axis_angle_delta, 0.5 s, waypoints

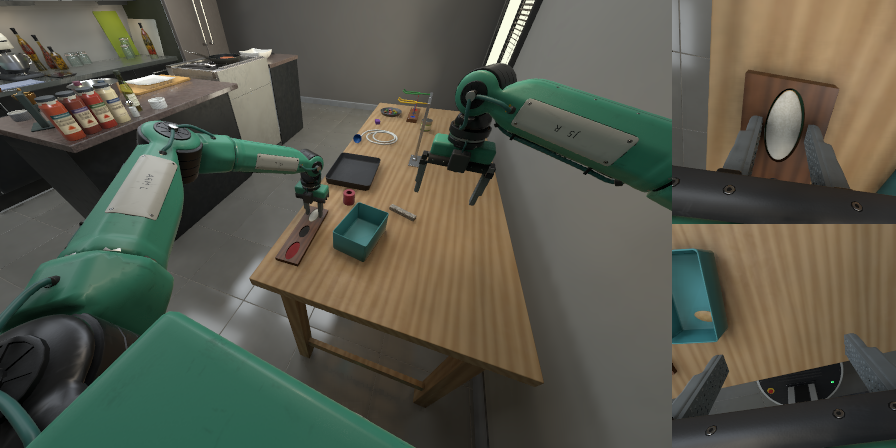R 629 -9 287, 0 0 -100, 0 -100 0, 110. L 698 389 27, 0 -1 -100, 10 -100 1, 41. Camera 131 36 603, 65 30 -69, 42 -91 0

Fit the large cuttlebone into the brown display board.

right rotation: 0.75 -0.66 0.00 0.1
left position: 0.0 0.1 3.0; rotation: -0.55 0.82 0.11 0.2; gripper: 5.3
